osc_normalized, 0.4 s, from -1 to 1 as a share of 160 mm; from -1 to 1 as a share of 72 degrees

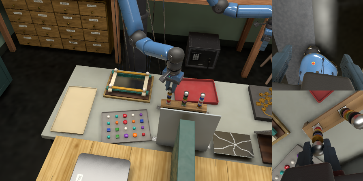R 552 -208 168, 0 0 -100, 90 44 0, 24. L 547 528 169, 0 0 -100, 57 -82 0, 94. Base. Camera 1187 -816 1078, -58 36 -73, 53 85 0

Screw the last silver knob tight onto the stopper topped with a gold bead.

[0.002, 0.000, -0.053, 0.000, 0.000, 0.000, 0.71, 0.000, 0.000, 0.000, 0.000, 0.000, 0.000, -1.00, 0.000, 0.000, 0.000]
